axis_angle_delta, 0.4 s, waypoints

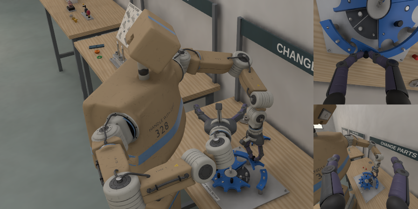R 321 -86 638, -29 95 -7, 96 29 2, 126, tips 0 -74 146, 0 74 147. L 354 326 111, 1 0 -100, -87 49 0, 7, tips 0 13 145, 0 -11 146. Base. Camera 633 -1120 1365, -38 74 -55, 91 41 -7

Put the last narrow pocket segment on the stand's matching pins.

right position: 0.0 0.0 0.0
left position: -1.5 -6.8 0.1; rotation: -0.03 0.01 1.00 26.2; gripper: 0.0; thumb: 0.0 -1.9 -0.9; index: 0.0 2.9 -1.6
base: 0.0 0.0 0.0
